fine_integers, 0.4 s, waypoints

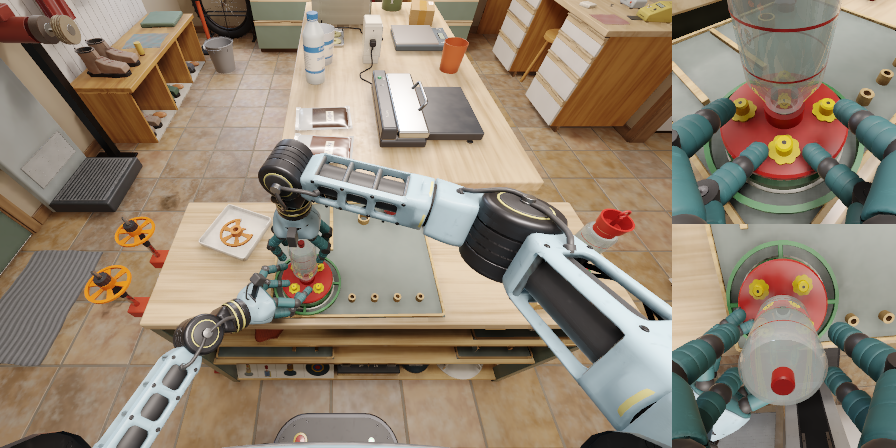R 448 70 174, 1 -1 -100, -7 -100 1, 60, tips 18 -38 131, 19 38 131, -19 38 131, -19 -38 131. L 418 100 72, 64 -62 -45, -70 -72 -1, 66, tips 19 42 131, 19 -41 131, -19 -20 132, -19 22 131. Base. Head 0 53. Camera 125 1 686, 61 0 -80, 0 -100 0
44766,6979,17424,31322,-1158,108,5993,1838,-3784,13129,1857,3829,13139,-1857,3773,13122,-1857,-3847,13113,41772,10011,7231,22050,-9036,13688,6635,1857,4154,13129,1857,-4101,13124,-1857,-1964,13193,-1857,2225,13111,0,0,0,-9,9197

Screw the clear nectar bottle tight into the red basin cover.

44847,6971,17388,27631,14878,-13,5962,1834,-3780,13133,1857,3795,13138,-1857,3745,13121,-1857,-3942,13114,41735,9879,6578,22070,-9083,13525,6678,1857,4171,13130,1857,-4133,13123,-1857,-2013,13261,-1857,2373,13193,-13,-6,0,-6,9196
